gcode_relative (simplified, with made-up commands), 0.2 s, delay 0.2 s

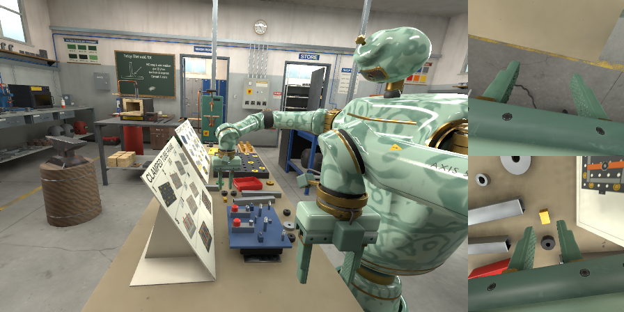R 504 -240 910, 0 1 -100, 99 14 0, 30. L 359 284 987, 0 1 -100, -100 1 0, 69. Base. Camera 547 562 1264, -9 -96 -27, -100 8 5

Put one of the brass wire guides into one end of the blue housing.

T1 G91 G1 X-0.4 Y0.2 Z-3.9
